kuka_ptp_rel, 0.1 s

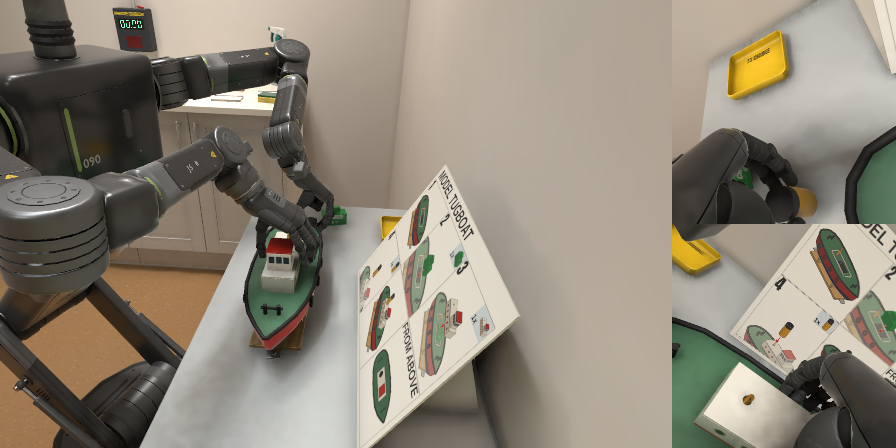R joints 89 18 -94 115 48 -81 83, 418 46 113, 0 0 -100, 95 32 0, 67, tips 15 5 125, 21 87 126, 4 86 125, -12 87 122, -27 89 109. L joints 104 61 -123 131 55 -79 117, 368 273 43, -17 -13 -98, -75 -63 21, 27, tips 15 -26 124, 24 -67 126, 6 -68 126, -10 -43 56, -22 -42 51. Torso joints 272. Base. Camera 734 -539 552, -30 82 -49, 93 37 3

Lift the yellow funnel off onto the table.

R: GRIP(59.9)
R: SET_thumb({thumb_x 0.0, thumb_y 1.3, thumb_z 0.0})
R: SET_index({index_x 0.0, index_y -1.9, index_z 0.0})
R: SET_middle({middle_x 0.0, middle_y -1.3, middle_z 0.0})
R: SET_ring({ring_x 0.0, ring_y -1.3, ring_z 0.0})
R: SET_little({little_x 0.1, little_y -1.2, little_z -0.4})
L: GRIP(31.4)
L: SET_index({index_x 0.2, index_y -2.3, index_z 0.2})
L: SET_middle({middle_x 0.0, middle_y -2.2, middle_z 0.2})
